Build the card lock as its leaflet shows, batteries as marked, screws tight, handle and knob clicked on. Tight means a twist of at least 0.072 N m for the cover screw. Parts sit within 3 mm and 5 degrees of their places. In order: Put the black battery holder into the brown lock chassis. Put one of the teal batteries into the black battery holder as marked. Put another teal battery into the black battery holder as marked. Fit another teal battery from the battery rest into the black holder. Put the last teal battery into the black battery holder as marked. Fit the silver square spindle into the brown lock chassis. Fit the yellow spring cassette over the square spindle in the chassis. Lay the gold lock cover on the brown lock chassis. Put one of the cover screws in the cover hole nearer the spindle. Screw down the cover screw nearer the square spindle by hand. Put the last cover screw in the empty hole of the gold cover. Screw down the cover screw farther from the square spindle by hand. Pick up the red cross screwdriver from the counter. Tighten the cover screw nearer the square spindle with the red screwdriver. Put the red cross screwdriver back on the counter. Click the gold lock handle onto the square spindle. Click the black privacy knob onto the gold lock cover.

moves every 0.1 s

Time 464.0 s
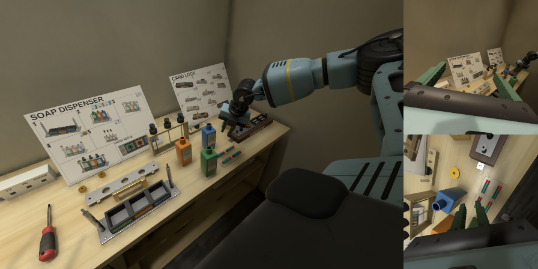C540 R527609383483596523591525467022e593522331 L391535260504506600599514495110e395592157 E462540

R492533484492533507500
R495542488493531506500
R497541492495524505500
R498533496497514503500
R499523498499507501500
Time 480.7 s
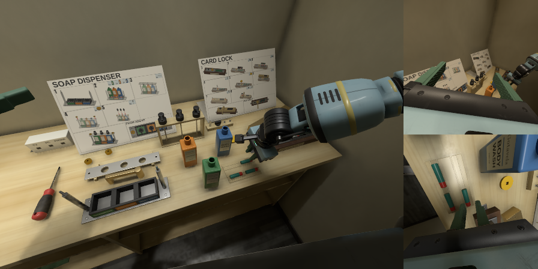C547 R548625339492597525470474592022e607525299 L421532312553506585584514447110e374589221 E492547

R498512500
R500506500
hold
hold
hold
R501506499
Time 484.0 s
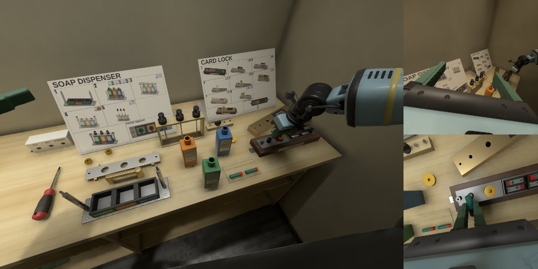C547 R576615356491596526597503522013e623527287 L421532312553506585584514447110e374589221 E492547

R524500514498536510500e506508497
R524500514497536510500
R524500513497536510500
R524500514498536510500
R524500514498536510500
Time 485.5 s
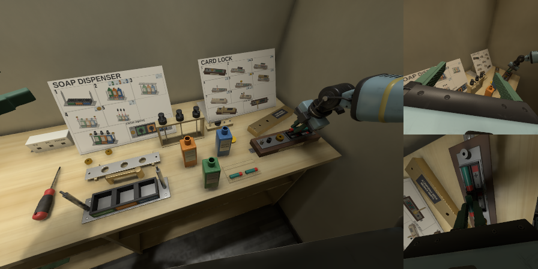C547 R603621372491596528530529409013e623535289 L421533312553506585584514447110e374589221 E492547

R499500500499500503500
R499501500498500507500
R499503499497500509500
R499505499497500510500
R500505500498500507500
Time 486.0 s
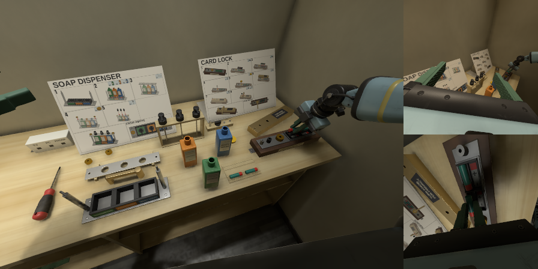C547 R602622372479595524526529408013e624539289 L421533312553506585584514447110e374589221 E492547

R501505501499500502500e496501504
R501505501501500496500
R501504501503500492500
R501503500503500491500
R500502500502500492500
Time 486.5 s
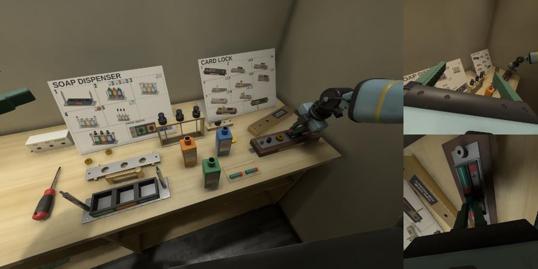C547 R603625372486596526528529409013e622537290 L421533312553506585584514447110e374589221 E492547

R500502500
hold
hold
hold
R500500500500500500506
hold
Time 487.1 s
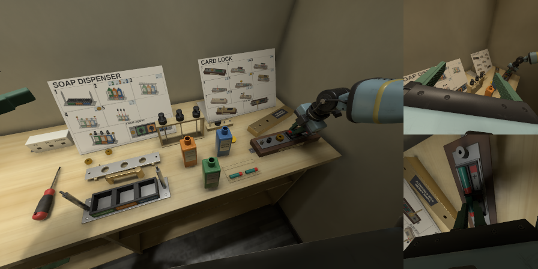C547 R602625372490596527529529409013e621536291 L421533312553506585584514447110e374589221 E492547

R500501499
hold
R500497499
R501492498
R501484496
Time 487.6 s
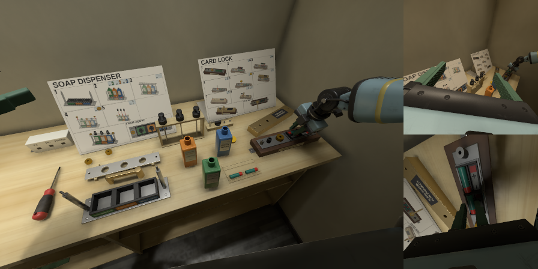C547 R603624371490596527529529409019e622535290 L421533312553506585584514447110e374589221 E492547

R502475495
R502469496
R501468498
R500475500
R499488500
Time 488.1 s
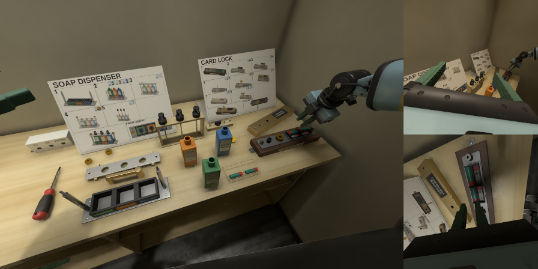C547 R603609370490596527529529409019e625527285 L421533312553506585584514447110e374589221 E492547

hold
hold
B500500501
B499500508
B497499522
B495498538
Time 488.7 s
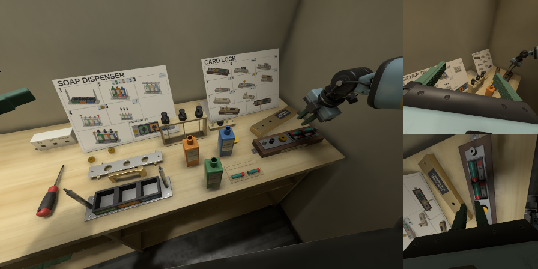C547 R603608370490596527529529409019e625527285 L421533312553506585584514447110e374589221 E492547

B494498552
B492498561
B492498566
B492498568
B492497566
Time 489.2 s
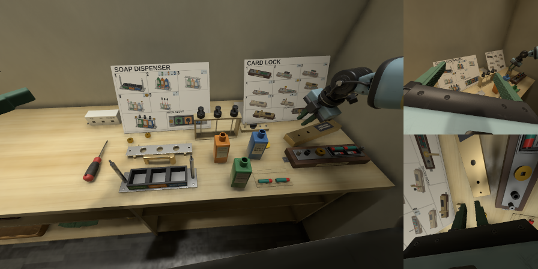C547 R603608370490596527529529409019e623527288 L421533312553506585584514447110e374589217 E492547

B492497560
R501500500 B494498550
B496499538
B497500522
B499500507
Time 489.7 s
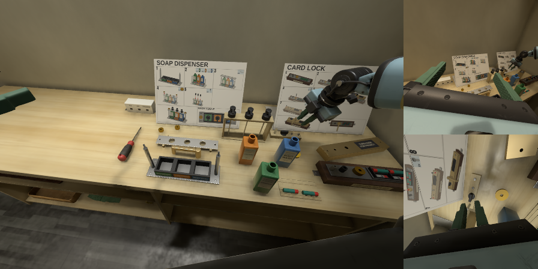C547 R603608370490596527529529409019e625527285 L421533312553506585584514447110e374589221 E492547

hold
hold
hold
hold
hold
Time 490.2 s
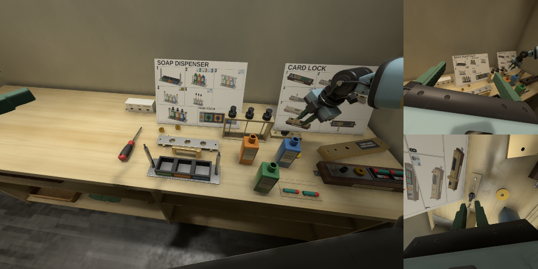C547 R603608370490596527529529409019e625527285 L421533312553506585584514447110e374589221 E492547

hold
hold
E496499
E476497
E445493
E415488
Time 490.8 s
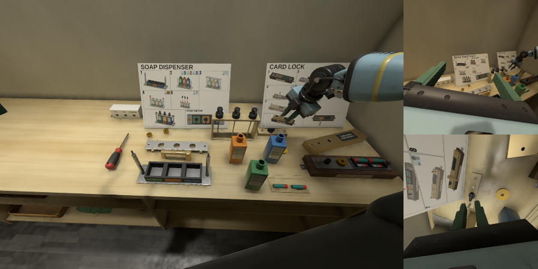C546 R583609382486596525541529414019e617528301 L411533300541506591590514459110e376589203 E484546

E396486
E397486
E418489
E451493
hold
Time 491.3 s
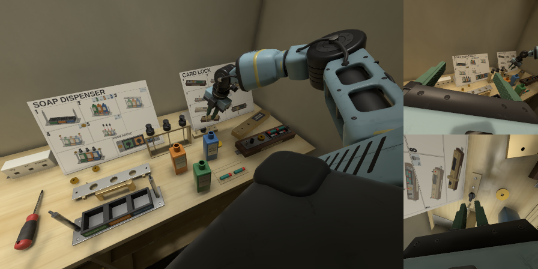C542 R511610401477596517574529439019e576529342 L389534254499506600599514501110e399591152 E459543

hold
hold
hold
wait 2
R502499496501495499503
R505498491503489497500
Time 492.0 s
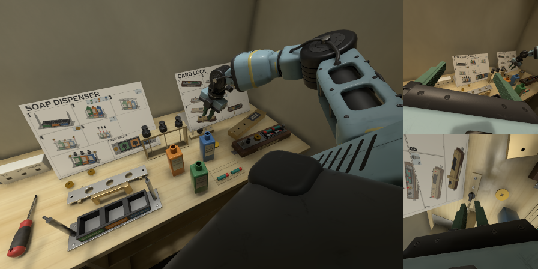C542 R507610400476596517577529444019e573529343 L389534251496506600599514503110e401591149 E457542

R509497484505480495500
R512496478507472494500
R514494474508468493500
R515494472508466492500
R514496472508465491500e528505490
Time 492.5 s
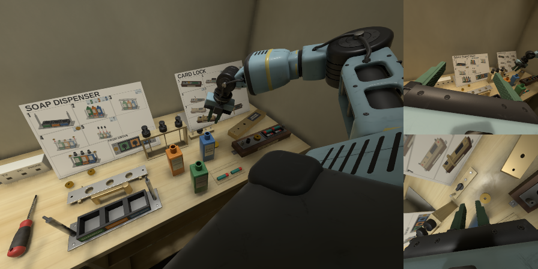C542 R514607388479596518597523494022e586527339 L389534251496506600599514503110e401591149 E457542

R514498472508465491500
R514498472507465492500
R514499472507466492500
R515501472507465491500
R515501472507465491500
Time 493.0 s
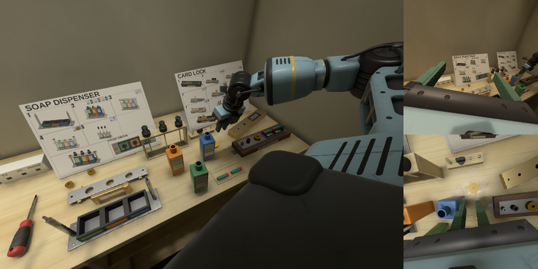C542 R521606374481596520584505553022e600532333 L389534251496506600599514503110e401591149 E457542

R515502472507465491500
R514504473506465491500
R514510473506465490500
R514517474506465490500
R513522475505465490500
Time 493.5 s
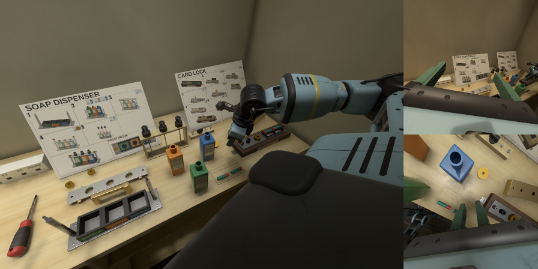C542 R530610358485596522524483595022e612545326 L389534251496506600599514503110e401591149 E457542

R513526476505465490500
R513528476506465490500e511519488
R512527477505467491500e509514489
R509526483504475493500
R506525489502483495500
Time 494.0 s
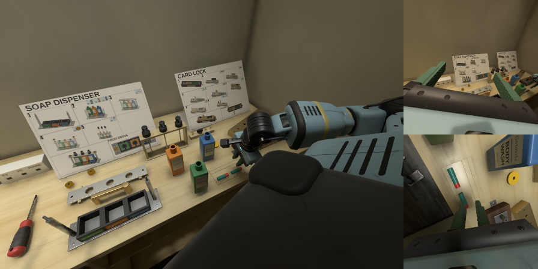C542 R536625346488597523462474589022e617554320 L389534251496506600599514503110e401591149 E457542

R503520494501491498500
R501513498
R500507500
hold
hold
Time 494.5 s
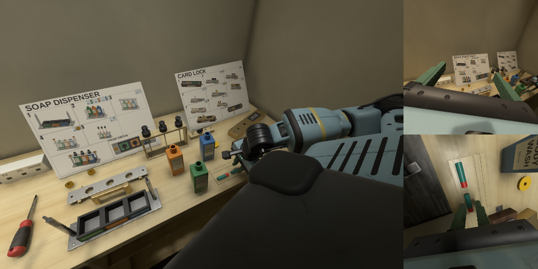C542 R537632344488597523455474585022e616552322 L389534251496506600599514503110e401591149 E457542

hold
R501505499500501500500
R502510499
R501512500
R500511501
R499506501
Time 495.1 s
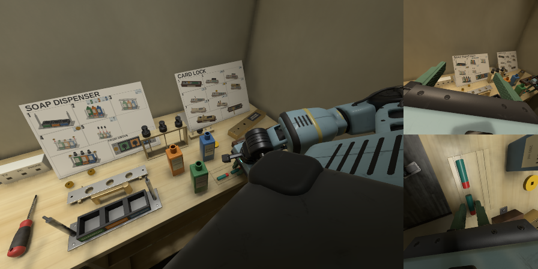C542 R538636344488597523456474586022e613548325 L389534251496506600599514503110e401591149 E457542

R500502501
hold
R500500500500500500497
hold
hold
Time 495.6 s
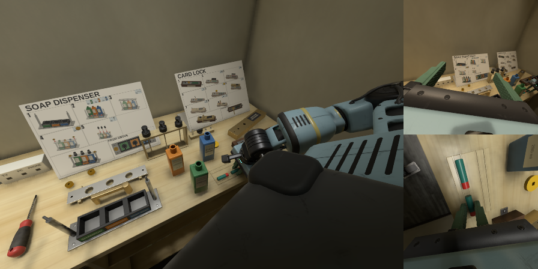C542 R538637345488597523456474586019e612547326 L389534251496506600599514503110e401591149 E457542

R500500500500500500497
hold
R500500500500500500497
hold
R500500500500500500497
hold
R500500500500500500497
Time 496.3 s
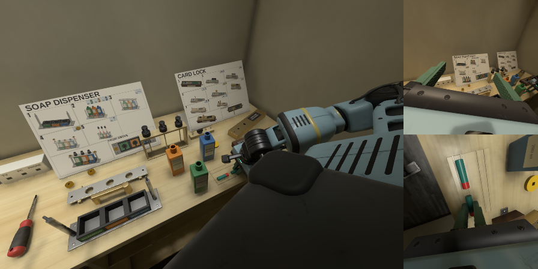C542 R538637345488597523456474586013e612547326 L389534251496506600599514503110e401591149 E457542

R500499500
R500495500
R501490501
R504483504
R509478508
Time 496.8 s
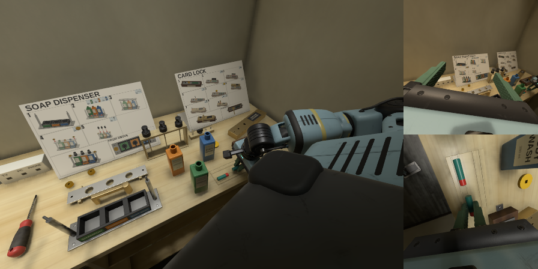C542 R539631346488597523456474586013e617554320 L389534251496506600599514503110e401591149 E457542

R518476516
R528476525
R533477529
R533479529
R533485530501500500500
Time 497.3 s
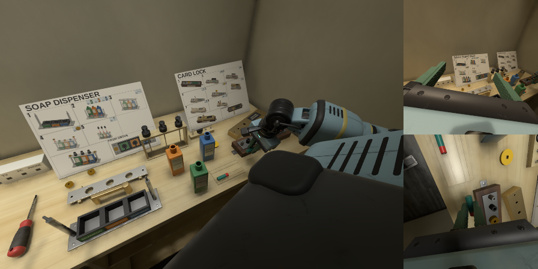C542 R554618360487596523456474586013e625567305 L389534251496506600599514503110e401591149 E457542

R534490532
R535496533
R536499534501500500500
R537500534
R537500533
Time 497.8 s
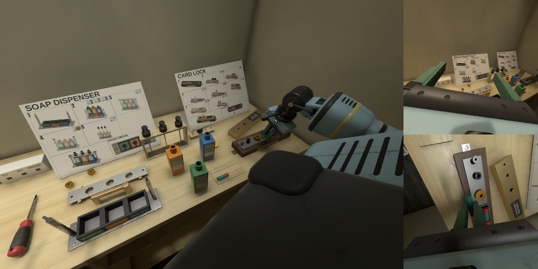C542 R572617377487596524456473585013e626569302 L389534251496506600599514503110e401591149 E457542

R536500533501501500500
R536500533
R536500533501500500500
R534501531
R525507523501500500500
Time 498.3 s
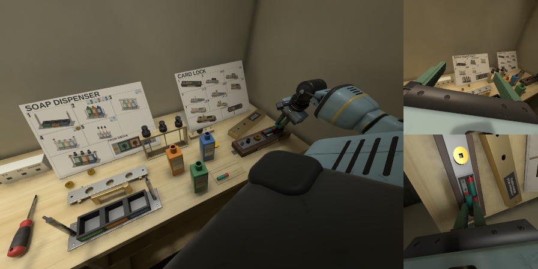C542 R593617397486596525456471585013e624566308 L389534251496506600599514503110e401591149 E457542

R515513513
R507514505501500499500
R501510502
R499506500e501497499
hold
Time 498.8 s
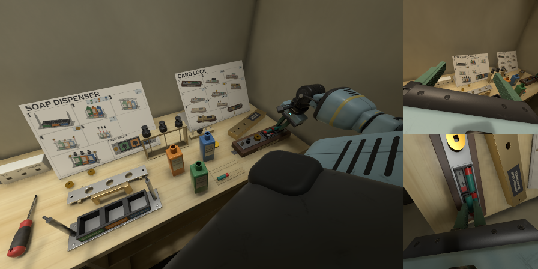C542 R596623399487596526456471585013e623564310 L389534251496506600599514503110e401591149 E457542

hold
hold
R501500501501500497500
R502501501503500494500
R502503501504500493500
R502505501504501493500
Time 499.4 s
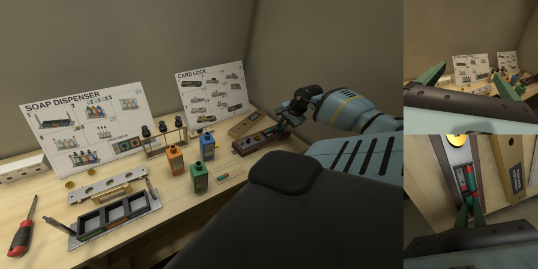C542 R596624399494595530454471584013e624564310 L389534251496506600599514503110e401591149 E457542

R501505500502501495500
R499504499
R498504499498500504500
R499504500497500508500
R500504500496500508500
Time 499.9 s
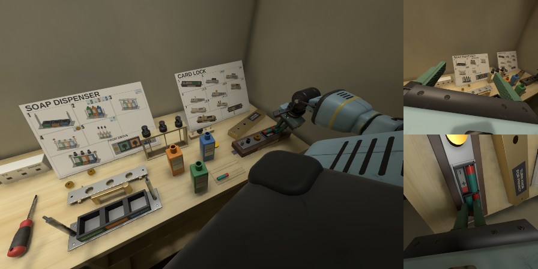C542 R596626399494595530454471584013e623564310 L389534251496506600599514503110e401591149 E457542

R500503499496500507500
R499501500
hold
hold
R500500500500500500506
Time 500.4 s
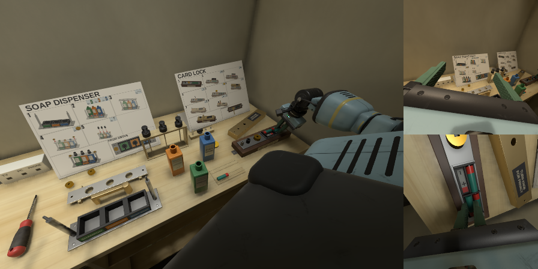C542 R596627399487596526457471585013e623564311 L389534251496506600599514503110e401591149 E457542

hold
hold
hold
R501497499
R502492498
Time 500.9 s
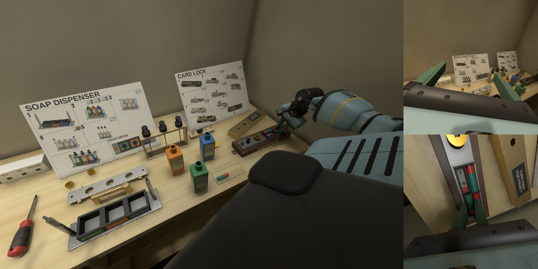C542 R596626399486596526457471585019e623564310 L389534251496506600599514503110e401591149 E457542

R500486495500502501500
R497480492499505502500
R489482486498514504503
R478493480496527506500
R470499476494535509500
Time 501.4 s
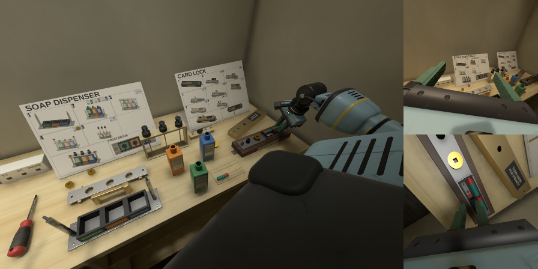C542 R590619391487596526487473595022e625567306 L389534251496506600599514503110e401591149 E457542

R468500475494536510500
R468500476495536509500
R467500475495537509500
R468500475495537510500
R468500475494538510500
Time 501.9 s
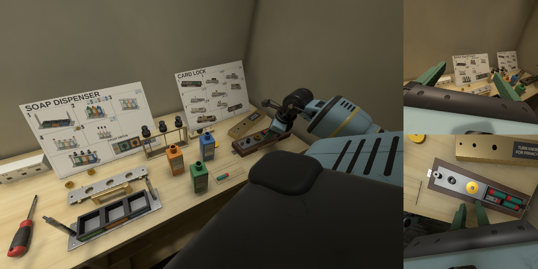C542 R572619377487596525556486582022e626573302 L389534251496506600599514503110e401591149 E457542

R469500476494537510500
R468500476495536510500
R468501475495537509500
R468500475494537509500
R468500475494537510500
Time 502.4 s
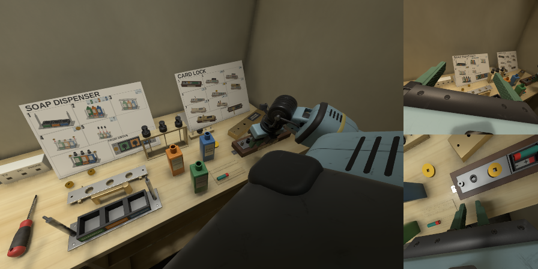C542 R555619363488596524596506526022e623577303 L389534251496506600599514503110e401591149 E457542

R468501475495537509500
R469503475495537509500e489506511
R468504476495537509500
R469506476495537509500
R468507475495537509500
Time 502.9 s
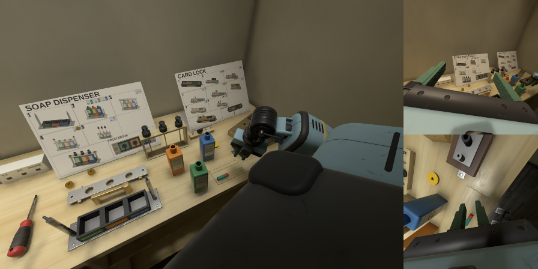C542 R537621349488596524588521457022e616583309 L389534251496506600599514503110e401591149 E457542

R468509475495537509500
R468509475495537509500e473526506
R472511478495532508500e480514508
R480515485497524506500e487510504
R489517491498514504500
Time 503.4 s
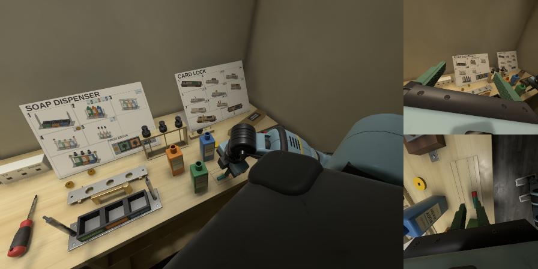C542 R523628338489597523547526415022e604594312 L389535251496506600599514503110e401591149 E457542

R496515496499505502500
R499511499
hold
hold
hold
R502505499500501500500
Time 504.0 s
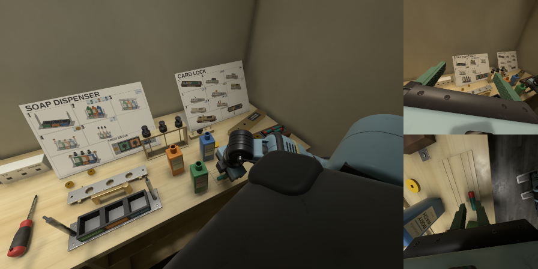C542 R523632337488597523545526414022e603596310 L389534251496506600599514503110e401591149 E457542

R503510499
R502512500
R501511502
R500507501
hold
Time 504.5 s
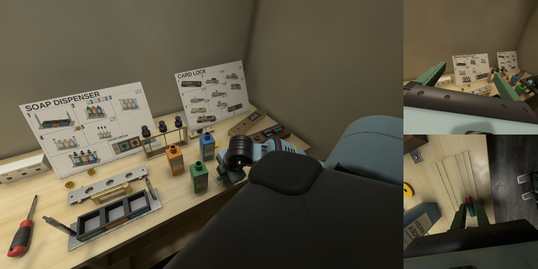C542 R524637338488597523544526414022e604597308 L389534251496506600599514503110e401591149 E457542

hold
R500500500500500500497
hold
R500500500500500500497
hold
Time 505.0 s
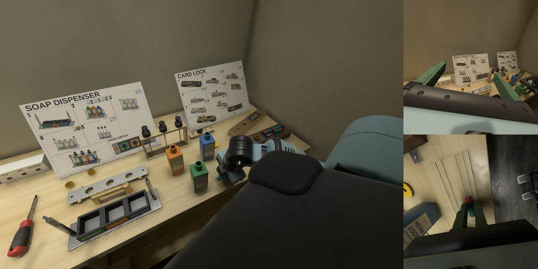C542 R524637338488597523544526414016e604597308 L389534251496506600599514503110e401591149 E457542

R500500500500500500497
hold
R500500500500500500497
hold
R500499500500500500497
R499495500
R500490501
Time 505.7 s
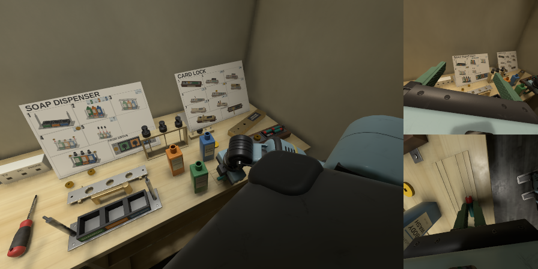C542 R523636337488597523544526414013e604597308 L389534251496506600599514503110e401591149 E457542

R505483505
R511477510
R520475518
R529475526
R533476529
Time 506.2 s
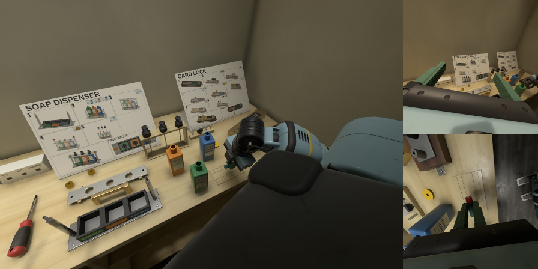C542 R530625344488597523544526414013e610588311 L389534251496506600599514503110e401591149 E457542

R533478529
R534484531501500500500
R536491532
R537496533501500500500
R538499534
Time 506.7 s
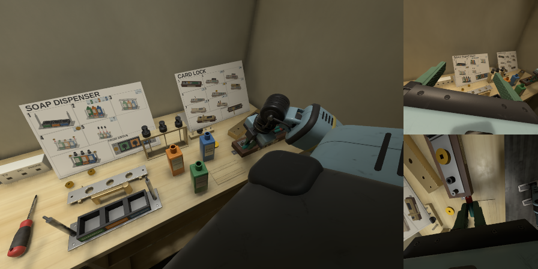C542 R549616361488596524544527414013e618583305 L389534251496506600599514503110e401591149 E457542

R538501533501500500500
R538500534
R538500534501500500500
R537500533
R537500534
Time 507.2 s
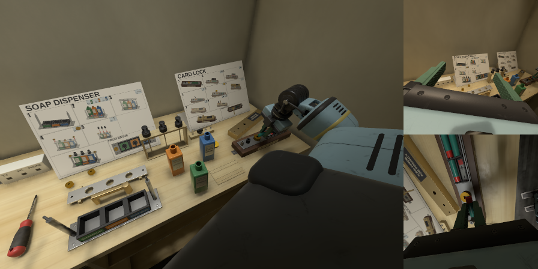C542 R572616382487596525544528415013e619582305 L389534251496506600599514503110e401591149 E457542

R535501532501500500500
R527507524
R516513514
R507514506
R501511502
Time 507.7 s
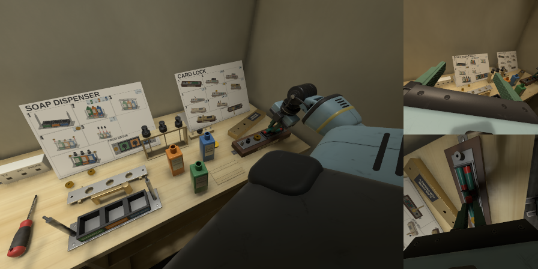C542 R584621393486596525544529415013e618580308 L389534251496506600599514503110e401591149 E457542

R499507500
hold
hold
hold
R501501500502501497500
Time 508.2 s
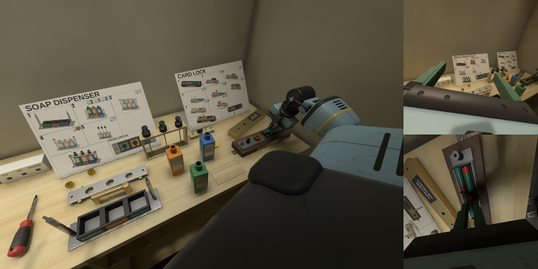C542 R584622393487596525544529415013e618580307 L389534251496506600599514503110e401591149 E457542

R502501500504501494500
R502503500504500492500
R502505500504500492500
R500505500503500495500
R499505499
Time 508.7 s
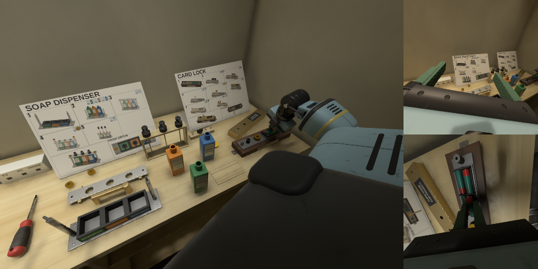C542 R585624393498595532547529417013e619580306 L389534251496506600599514503110e401591149 E457542

R499505499498500503500
R498505499496500507500
R499504500496500508500
R500503500496500507500
R499501500498500504500
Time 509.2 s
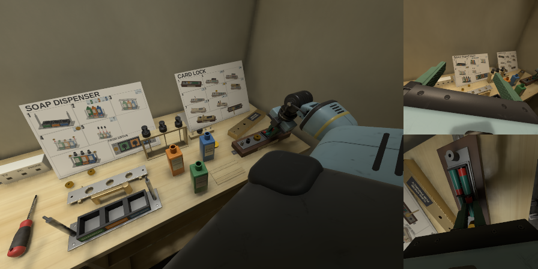C542 R584627393488596526544529415013e618581306 L389534251496506600599514503110e401591149 E457542

hold
hold
R500500500500500500506
hold
hold
hold
